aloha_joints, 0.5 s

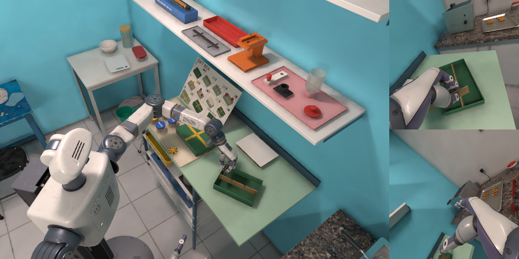R joints 9 16 -14 141 12 -49 98, 501 -82 269, 50 86 3, 86 -50 8, 96, tips 15 -12 123, 21 106 124, 4 106 125, -13 107 122, -28 104 102. L joints 61 78 -62 97 98 -51 7, 549 384 99, -6 -31 -95, -98 19 0, 0, tips 15 -39 124, 24 -54 125, 6 -52 125, -10 -41 58, -22 -41 52. Torso joints 729. Camera 562 -422 1248, -14 66 -74, 98 22 1
[1.057, 1.366, -1.089, 1.690, 1.713, -0.886, 0.128, 0.00, 0.015, -0.039, 0.124, 0.024, -0.054, 0.125, 0.006, -0.052, 0.125, -0.010, -0.041, 0.058, -0.022, -0.041, 0.052, 0.152, 0.282, -0.248, 2.463, 0.204, -0.858, 1.715, 1.00, 0.015, -0.012, 0.123, 0.021, 0.106, 0.124, 0.004, 0.106, 0.125, -0.013, 0.107, 0.122, -0.028, 0.104, 0.102, 0.729]

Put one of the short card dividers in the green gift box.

[1.118, 1.212, -1.139, 1.600, 1.685, -0.915, 0.079, 0.00, 0.014, -0.045, 0.122, 0.023, -0.051, 0.124, 0.006, -0.049, 0.124, -0.010, -0.042, 0.057, -0.021, -0.041, 0.052, 0.152, 0.283, -0.247, 2.464, 0.206, -0.858, 1.715, 1.00, 0.015, -0.012, 0.123, 0.021, 0.106, 0.124, 0.004, 0.106, 0.125, -0.013, 0.107, 0.122, -0.028, 0.104, 0.102, 0.729]
